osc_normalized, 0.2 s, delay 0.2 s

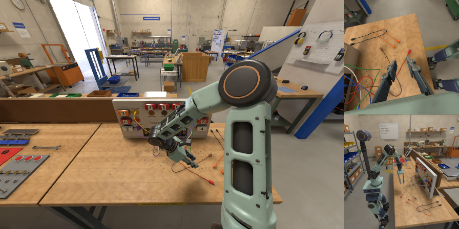R 378 20 173, 9 -63 -77, -99 -15 1, 34. Base. Head 0 34. Camera 8 135 727, 83 0 -56, 0 -100 0

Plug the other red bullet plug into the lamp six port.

[0.005, -0.159, -0.228, -0.056, 0.018, -0.395, 0.51, 0.000, 0.000, 0.000, 0.000, 0.000]
